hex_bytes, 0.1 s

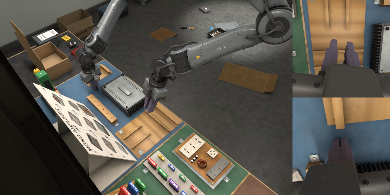R -329 855 846, 0 100 0, 69 0 72, 3. L -37 735 594, -30 94 -17, -50 0 86, 17. Base. Camera 868, -5 75 66, 100 7 0

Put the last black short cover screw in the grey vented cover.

7F080476A8028007F1FFF81D88D7EF7D688A81AD29800800800
